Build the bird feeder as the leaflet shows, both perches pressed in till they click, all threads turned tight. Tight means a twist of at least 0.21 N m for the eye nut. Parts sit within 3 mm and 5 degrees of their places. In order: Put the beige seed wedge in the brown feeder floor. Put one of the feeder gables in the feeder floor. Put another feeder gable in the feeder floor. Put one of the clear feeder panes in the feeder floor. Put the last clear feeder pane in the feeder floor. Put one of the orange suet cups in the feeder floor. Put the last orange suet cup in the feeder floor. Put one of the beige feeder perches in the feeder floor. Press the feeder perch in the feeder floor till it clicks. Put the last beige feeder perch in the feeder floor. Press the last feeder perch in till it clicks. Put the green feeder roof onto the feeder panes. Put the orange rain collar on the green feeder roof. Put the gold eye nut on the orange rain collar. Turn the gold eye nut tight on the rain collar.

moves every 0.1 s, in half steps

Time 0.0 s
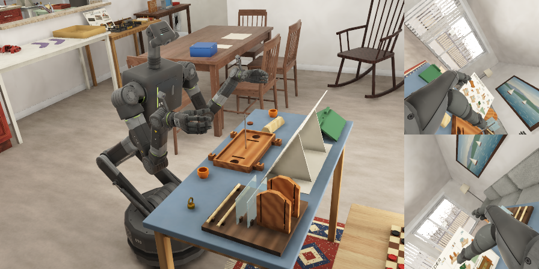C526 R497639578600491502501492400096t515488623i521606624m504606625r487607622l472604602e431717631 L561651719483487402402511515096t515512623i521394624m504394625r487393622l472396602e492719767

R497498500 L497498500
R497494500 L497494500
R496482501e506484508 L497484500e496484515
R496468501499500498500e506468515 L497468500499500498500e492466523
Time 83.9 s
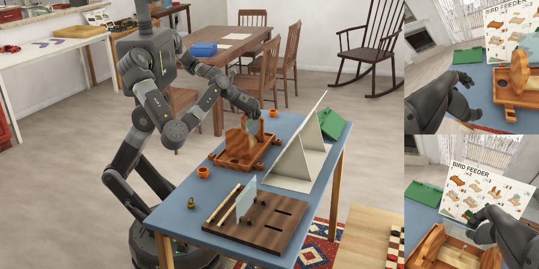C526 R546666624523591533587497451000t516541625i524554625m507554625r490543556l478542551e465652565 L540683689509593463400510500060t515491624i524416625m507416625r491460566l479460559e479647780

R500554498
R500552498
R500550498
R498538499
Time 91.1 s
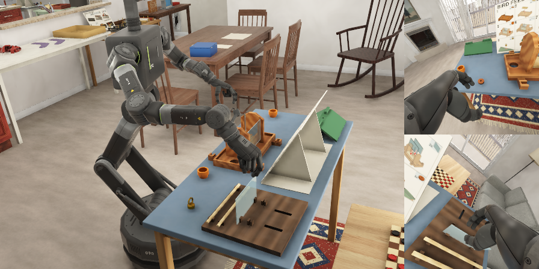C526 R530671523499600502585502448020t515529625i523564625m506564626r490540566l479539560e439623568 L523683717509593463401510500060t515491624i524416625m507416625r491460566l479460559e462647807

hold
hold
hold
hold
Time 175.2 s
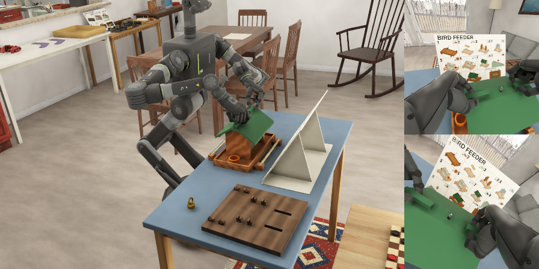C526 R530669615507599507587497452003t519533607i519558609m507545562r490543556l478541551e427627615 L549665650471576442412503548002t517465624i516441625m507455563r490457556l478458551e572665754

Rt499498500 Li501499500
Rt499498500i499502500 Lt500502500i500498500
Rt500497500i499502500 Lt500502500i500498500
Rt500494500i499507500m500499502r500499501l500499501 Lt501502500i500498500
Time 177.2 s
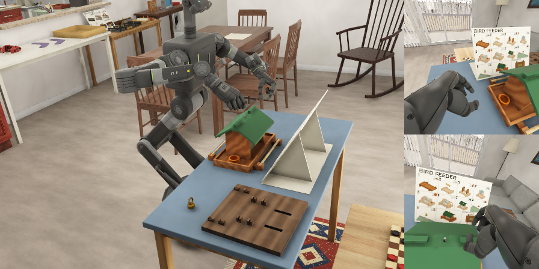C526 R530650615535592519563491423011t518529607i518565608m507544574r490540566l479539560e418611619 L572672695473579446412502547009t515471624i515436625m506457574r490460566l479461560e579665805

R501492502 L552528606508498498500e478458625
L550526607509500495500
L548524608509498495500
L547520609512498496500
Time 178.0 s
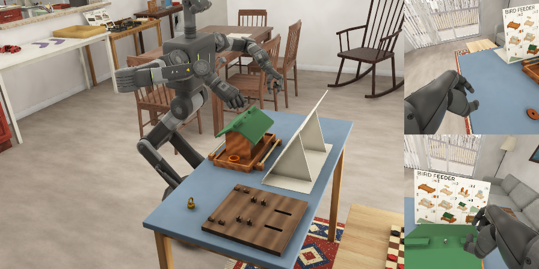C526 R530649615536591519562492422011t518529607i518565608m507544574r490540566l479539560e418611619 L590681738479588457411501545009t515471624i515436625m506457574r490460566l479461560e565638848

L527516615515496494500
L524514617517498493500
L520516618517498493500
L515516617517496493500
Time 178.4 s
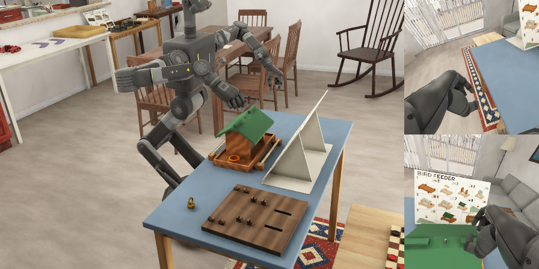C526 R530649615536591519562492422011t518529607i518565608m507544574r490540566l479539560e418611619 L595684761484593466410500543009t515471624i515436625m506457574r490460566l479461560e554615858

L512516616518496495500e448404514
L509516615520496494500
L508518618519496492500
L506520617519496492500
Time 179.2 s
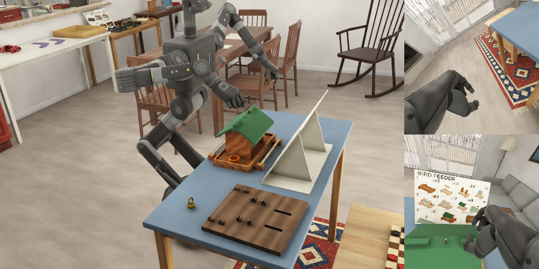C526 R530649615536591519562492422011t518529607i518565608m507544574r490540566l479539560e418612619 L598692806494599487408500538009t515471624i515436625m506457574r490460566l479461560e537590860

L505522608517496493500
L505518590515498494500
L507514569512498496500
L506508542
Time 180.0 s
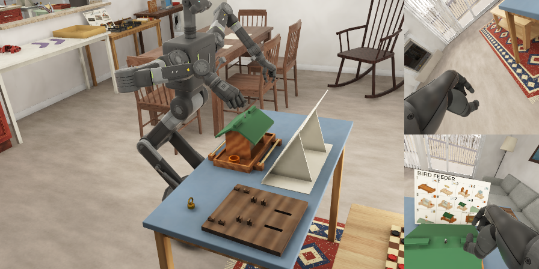C526 R530649615536591519562492422011t518529607i518565608m507544574r490540566l479539560e419612619 L600697830500600500407500536009t515471624i515436625m506457574r490460566l479461560e532590862

hold
hold
R503502496 L503500496
R503502494 L503500494
hold
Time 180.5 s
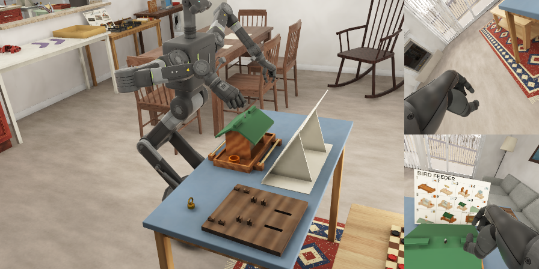C526 R530649615536591519562492422011t518529607i518565608m507544574r490540566l479539560e419612619 L600697830500600500407500536009t515471624i515436625m506457574r490460566l479461560e532590862

hold
hold
B500499500
B500495498
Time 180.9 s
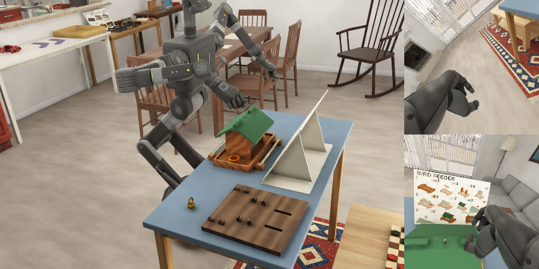C526 R530649615536591519562492422011t518529607i518565608m507544574r490540566l479539560e419612619 L600697829500600500407500536009t515471624i515436625m506457574r490460566l479461560e532590862

B499487496
B498479494
B497470491
B496463488
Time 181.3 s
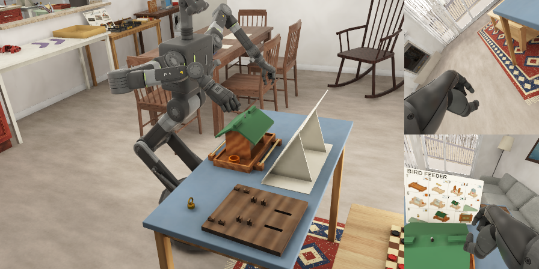C526 R522649605536591518560492420011t518529607i518565608m507544574r490540566l479539560e412611614 L596697818500600500407500538009t515471624i515436625m506457574r490460566l479461560e530590854

B496455486
B495450485
B494444483
B494439482
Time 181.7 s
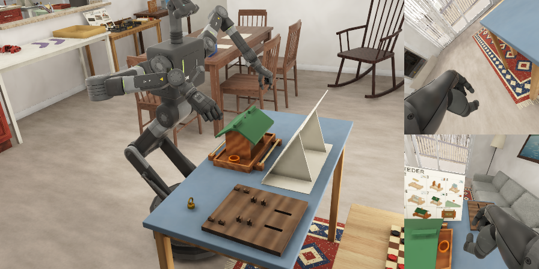C526 R503649586537591517556492418011t518529607i518565608m507544574r490540566l479539560e394612600 L587697795500600500409500542009t515471624i515436625m506457574r490460566l479461560e523590835

B494435480
B493432479
B493431479
B493428478
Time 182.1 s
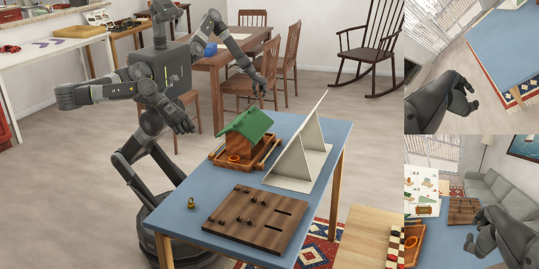C526 R479649564538591515552492415011t518529607i518565608m507544574r490540566l479539560e369612582 L575697768500600500412500547009t515471624i515436625m506457574r490460566l479461560e512590809

B493430478
B492430478
B493433480
B493435480
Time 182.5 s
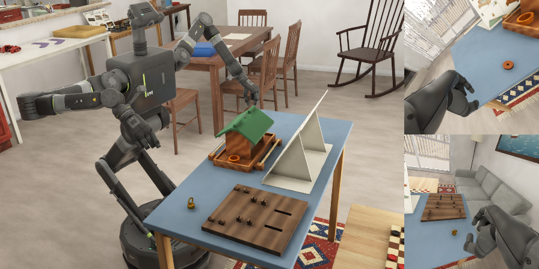C526 R451649540539591512546492412011t518529607i518565608m507544574r490540566l479539560e342612565 L559697738500600500415500553009t515471624i515436625m506457574r490460566l479461560e498590783

B494440482
B494444483
B495451485
B496458487
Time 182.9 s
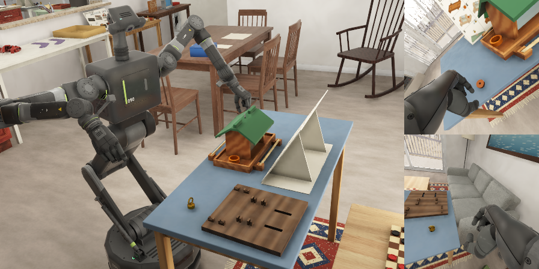C526 R424649520540591510541492409011t518529607i518565608m507544574r490540566l479539560e319612553 L543696712500600500418500557009t515471624i515436625m506457574r490460566l479461560e487590762

B497464489
B497471491
B498479493
B499488496
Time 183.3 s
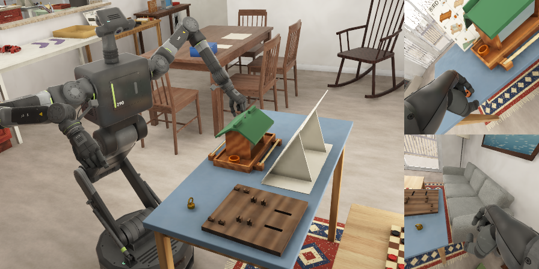C526 R413649513540591509539492408011t518529607i518565608m507544574r490540566l479539560e306612547 L536696702500600500419500559009t515471624i515436625m506457574r490460566l479461560e480590752

hold
hold
hold
hold
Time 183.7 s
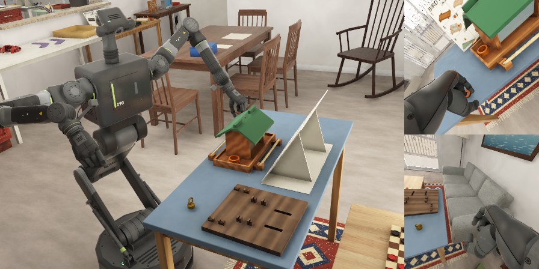C526 R412649513540591509539492408011t518529607i518565608m507544574r490540566l479539560e305612546 L536697702500600500419500559009t515471624i515436625m506457574r490460566l479461560e479590751

hold
hold
L500498497
hold
hold
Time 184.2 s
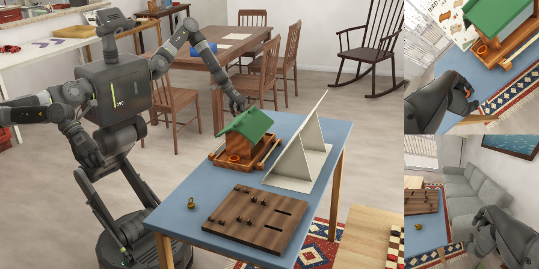C526 R412649513540591509539492408011t518529607i518565608m507544574r490540566l479539560e305612546 L536697701500600500419500559009t515471624i515436625m506457574r490460566l479461560e479590751

Lt500501500i500499500
Lt500507502i499491502
Lt500520502i499477502
Lt500532501i500468500
Lt500533497i500469496
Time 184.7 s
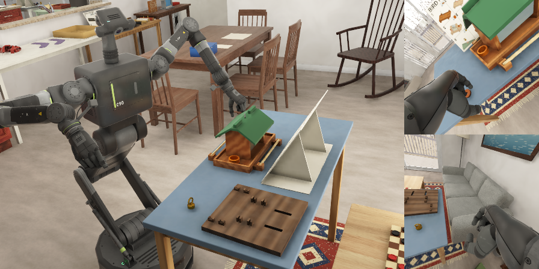C526 R412649513540591509539492408011t518529607i518565608m507544574r490540566l479539560e305612546 L536697702500600500419500559030t515483626i514420628m506457574r490460566l479461560e479590751

Lt500523496i501481496
hold
hold
hold
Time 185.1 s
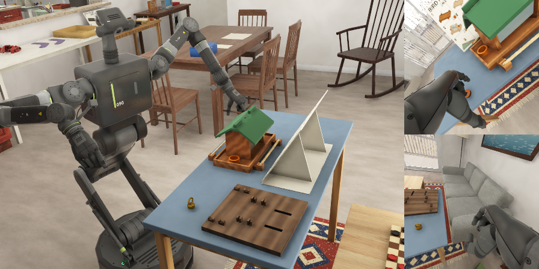C526 R412649513540591509539492408011t518529607i518565608m507544574r490540566l479539560e305612546 L536697702500600500419500559071t515512623i515395624m506457574r490460566l479461560e479590751

hold
L504500499t500490502i500510502
L508500500t500485502i500515502
L511500500t500484498i499517495
L514502500t500488492i500512490
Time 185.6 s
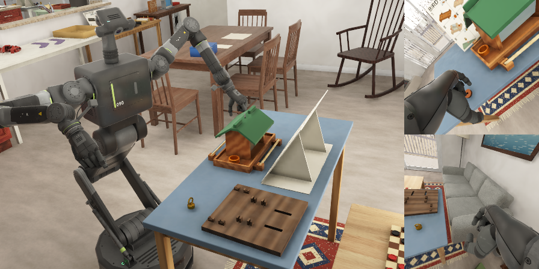C526 R412649513540591509539492408011t518529607i518565608m507544574r490540566l479539560e305612546 L537697702500600500419500559046t515496623i515413622m506457574r490460566l479461560e480590750

L518502502t500489486i500511484
L520504503t501490485i501509487
L524506505t501495491i501504492
L527508502t500498497i500499500
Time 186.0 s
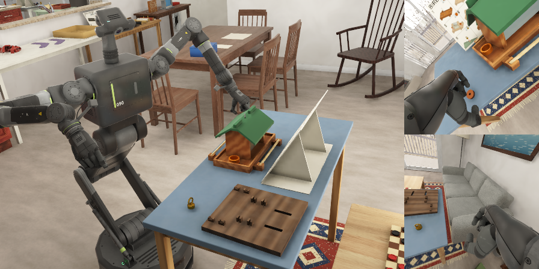C526 R412649513540591509539492408011t518529607i518565608m507544574r490540566l479539560e305612546 L541698703500600500419500559031t516485608i516423607m506457574r490460566l479461560e483590748

L532508505t500496498i500502499r500500499l500500499
L534510504t500498499i500502500r500499500l500499500
L535512502t500498500l500499500
L531514501t500499499r500500501l500500501
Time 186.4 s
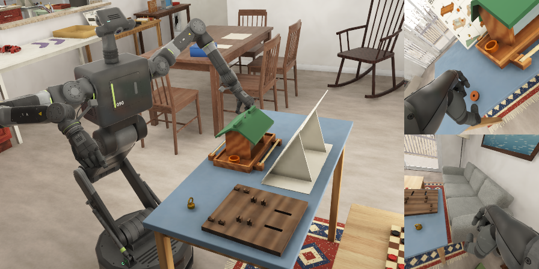C526 R412649513540591509539492408011t518529607i518565608m507544574r490540566l479539560e305612546 L547700704500600500419500559028t516483607i516424608m506457574r490459566l479460559e488591745

L528514501
L523516501
L518518502
L513516502
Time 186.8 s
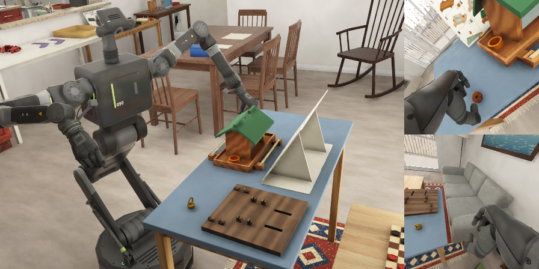C526 R412649513540591509539492408011t518529607i518565608m507544574r490540566l479539560e305612546 L552704704500600500419500559027t516482606i516424608m506457574r490460566l479461560e492594743

L508514500
L506512500
L503510500
L501508499
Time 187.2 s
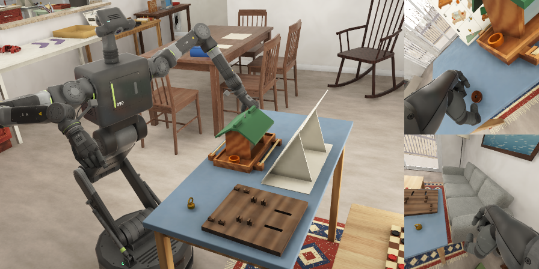C526 R412649513540591509539492408011t518529607i518565608m507544574r490540566l479539560e305612546 L552706704500600500419500559027t516482606i516424608m506457574r490460566l479461560e493597743

hold
hold
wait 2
L500502497
L499508496
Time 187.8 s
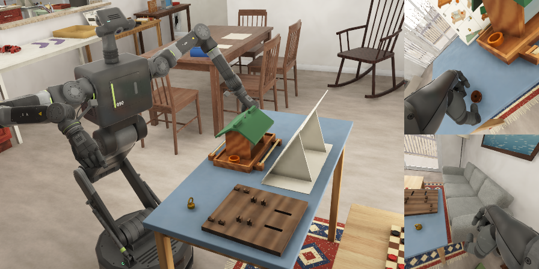C526 R412649513540591509539492408011t518529607i518565608m507544574r490540566l479539560e305612546 L552707704500600500419500559027t516482606i516424608m506457574r490460566l479461560e493598744

L499512496
L499512496500498500500
L500510497
L500510497
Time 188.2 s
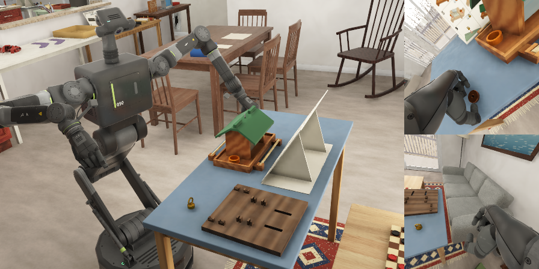C526 R412649513540591509539492408011t518529607i518565608m507544574r490540566l479539560e305612546 L552710704500600500419500559027t516482606i516424608m506457574r490460566l479461560e493601745

L499510499
L500510497
L500508497
L501506499
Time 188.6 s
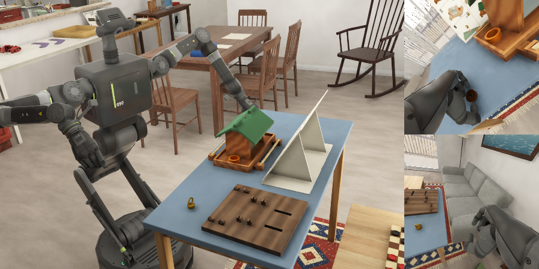C526 R412649513540591509539492408011t518529607i518565608m507544574r490540566l479539560e305612546 L552712704500600500419500559027t516482606i516424608m506457574r490460566l479461560e493603745

L500506500
L500506500
L500504497
L500506497
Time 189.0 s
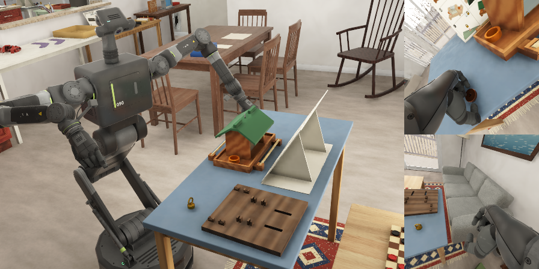C526 R412649513540591509539492408011t518529607i518565608m507544574r490540566l479539560e305612546 L552713704500600500419500559026t516482606i516424607m506457574r490460566l479461560e493604746

L500508497
L500498497
hold
hold
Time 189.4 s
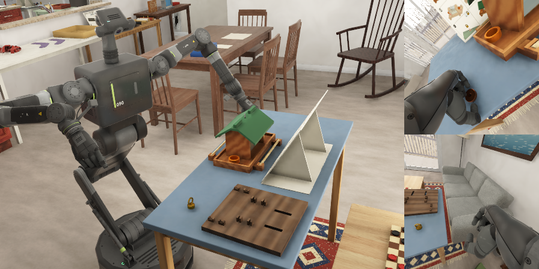C526 R412649513540591509539492408011t518529607i518565608m507544574r490540566l479539560e305612546 L552713704500600500419500559026t516482606i516424607m506457574r490460566l479461560e493604746

hold
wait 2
L500500500t501496500i501504500
Li501505500
hold
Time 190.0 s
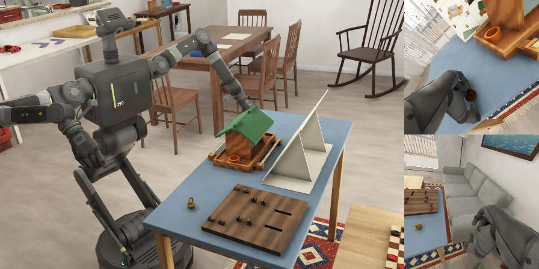C526 R412649513540591509539492408011t518529607i518565608m507544574r490540566l479539560e305612546 L552713704500600500419500559022t517479606i517427607m506457574r490460566l479461560e493604746

Lt500498500i500505500
Li500505500
Lt500499500i500505500
Lt501497500i501505500
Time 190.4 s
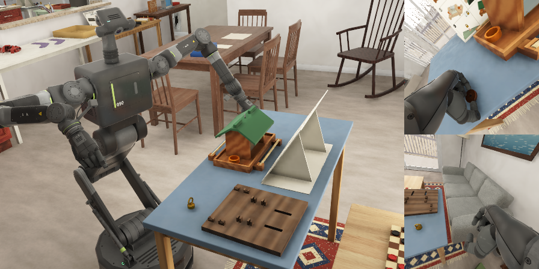C526 R412649513540591509539492408011t518529607i518565608m507544574r490540566l479539560e305612546 L552713704500600500419500559017t517477606i517433608m506457574r490460566l479461560e493604746

L501498499t501496500i501505500
Lt500499500i500501500
Lt500498499i500502499m500500499r500500499l500500499
Lt500495498i501504497m500500497r500500497l501500497
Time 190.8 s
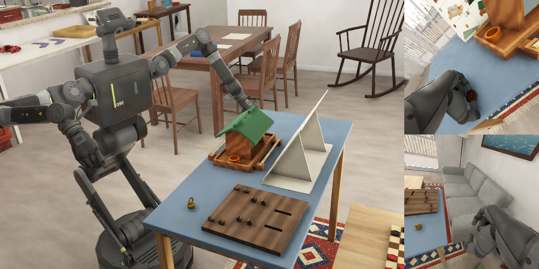C526 R412649513540591509539492408011t518529607i518565608m507544574r490540566l479539560e305612546 L552713704500600500419500559015t517476606i517434608m506457573r490460566l478461560e493604746

Lt500494498i501506497
Lt500495498m500500497r500500497l501499497
L501490499t500495498i501508498m500500497r500500497l501500497
L500476497m500500497
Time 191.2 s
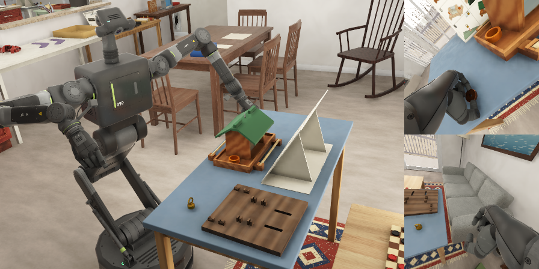C526 R412649513540591509539492408011t518529607i518565608m507544574r490540566l479539560e305612546 L552712704500600500419500559014t517474607i517434608m506456569r490460562l479461556e493603745

L493454487m500500497r500500497l500500498
L483434470
L472420452500502500500m500500497r500499497l500500498
L466416441
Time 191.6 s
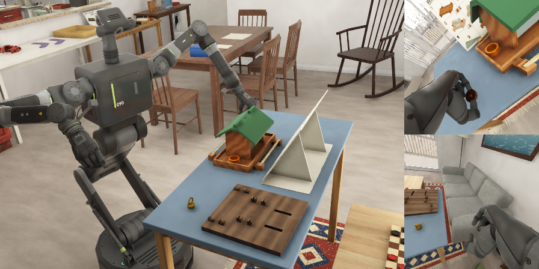C526 R412649513540591509539492408011t518529607i518565608m507544574r490540566l479539560e305612546 L548699698500600500419500559014t517474607i518434608m506456566r490460559l479460553e491593744

L467416433500502500500m500500497r500499498l500499498
L470416430
L472416427500502500500
L478418424m500499499r500499499l500499499
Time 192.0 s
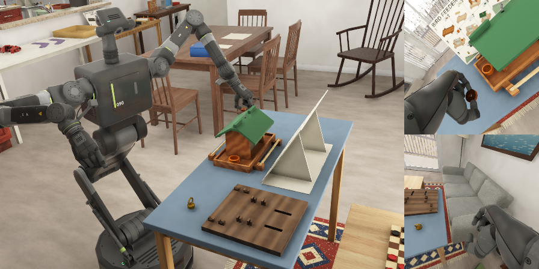C526 R412649513540591509539492408011t518529607i518565608m507544574r490540566l479539560e305612546 L543684686501600500420500559014t517474607i518434608m506456564r490459557l478459552e487580739

L484420422500504500500
L487422419
L490426413r499499499
L493432408499502501500
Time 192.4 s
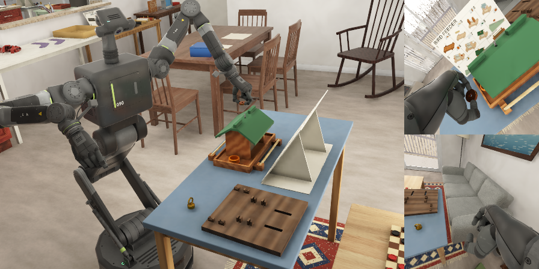C526 R412649513540591509539492408011t518529607i518565608m507544574r490540566l479539560e305612546 L540668668501600500421500561014t517474607i518434608m506456563r490458556l478459551e486566727

L496442402e503444410
L497452398499504501500e510468432
L500462392e527500464
L502472391e544530489
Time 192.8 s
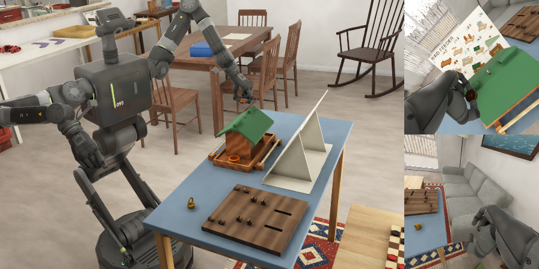C526 R412649512540591509539492408011t518529607i518565608m507544574r490540566l479539560e305612546 L539659648500600500422500562014t517474607i518434608m506456563r490458556l478459551e488558713

L500488395500502500500e561552495
L500500401e570562489
L501514419e564562486
L503524453e547550491
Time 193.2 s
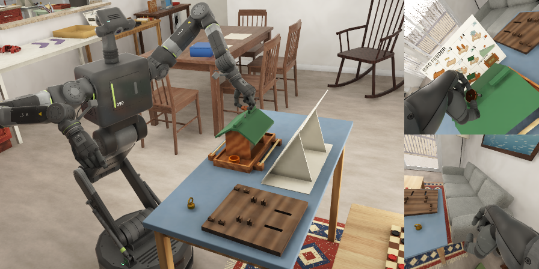C526 R412649513540591509539492408011t518529607i518565608m507544574r490540566l479539560e305612546 L538660630500600501422499563014t517474607i518434608m506456563r490458556l478459551e500569710

L501524480
hold
hold
hold
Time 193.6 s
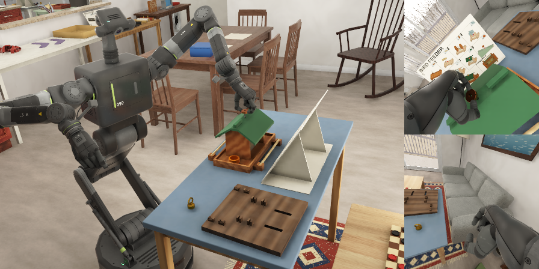C526 R412649513540591509539492408011t518529607i518565608m507544574r490540566l479539560e305612546 L538662629500600500422500563014t517474607i518434608m506456563r490458556l478459551e503573709

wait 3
L501500501
L501500504
hold
hold
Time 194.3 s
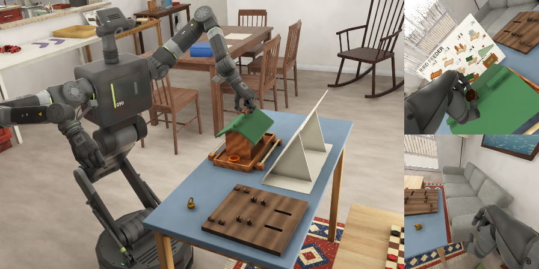C526 R412649513540591509539492408011t518529607i518565608m507544574r490540566l479539560e305612546 L538663629500600500422500563014t517474607i518434608m506456563r490458556l478459551e503573710

L500498500
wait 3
L500500497
L500504497
L500508500
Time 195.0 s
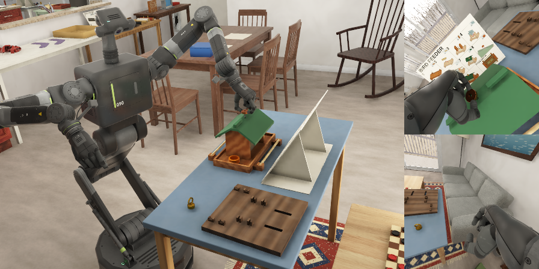C526 R412649513540591509539492408011t518529607i518565608m507544574r490540566l479539560e305612546 L538663629500600500422500563014t517474607i518434608m506456563r490458556l478459551e503573709

L501510501
L501510501
L500510500
L500510500
